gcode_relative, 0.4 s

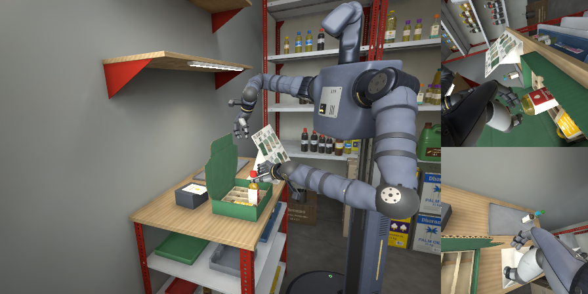R 395 -298 285, -12 14 -98, 34 -92 -18, 46, tips 15 17 124, 24 77 125, 6 78 125, -10 40 66, -21 39 59. L 408 -67 141, 74 -53 -42, 58 82 -1, 18, tips 15 -29 124, 24 -62 126, 6 -62 125, -10 -40 63, -21 -39 57. Base. Camera 685 857 536, -14 -96 -25, -99 16 -5

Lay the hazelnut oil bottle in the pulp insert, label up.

T1 G91 G1 X5.1 Y-98.9 Z-9.8 A0.2 B0.8 C-8.4 S46.4
T2 G91 G1 X21.7 Y-15.1 Z1.7 A6.6 B9.1 C0.8 S2.9
T2 M100 (index) -0.4 1.0 0.0
T2 M100 (ring) 0.1 0.0 -2.6
T2 M100 (little) -0.4 -0.1 -2.2
